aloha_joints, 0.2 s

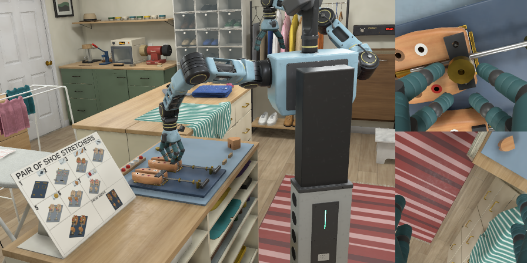R joints 134 -13 -120 35 147 -105 -45, 468 63 1375, 0 0 -100, 0 100 0, 112, tips 19 -66 131, 19 66 131, -19 66 131, -19 -66 131. L joints 63 130 -106 114 -89 50 -152, 125 585 963, 0 0 -100, -68 -73 0, 32, tips 19 24 131, 19 -25 132, -19 -16 130, -19 17 130. Torso joints 829. Base. Camera -1503 590 1605, 95 -7 -31, -9 -99 -5
[1.095, 2.273, -1.845, 1.987, -1.545, 0.870, -2.654, 0.29, 0.019, 0.024, 0.131, 0.019, -0.025, 0.132, -0.019, -0.016, 0.130, -0.019, 0.017, 0.130, 2.333, -0.235, -2.097, 0.619, 2.560, -1.829, -0.791, 1.00, 0.019, -0.066, 0.131, 0.019, 0.066, 0.131, -0.019, 0.066, 0.131, -0.019, -0.066, 0.131, 0.829, 0.000, 0.000, 0.000]

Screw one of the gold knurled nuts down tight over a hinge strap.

[1.075, 2.297, -1.850, 2.031, -1.561, 0.848, -2.023, 0.28, 0.019, 0.024, 0.131, 0.019, -0.024, 0.131, -0.019, -0.023, 0.131, -0.019, 0.023, 0.131, 2.334, -0.232, -2.097, 0.624, 2.560, -1.827, -0.790, 1.00, 0.019, -0.066, 0.131, 0.019, 0.066, 0.131, -0.019, 0.066, 0.131, -0.019, -0.066, 0.131, 0.829, 0.000, 0.000, 0.000]
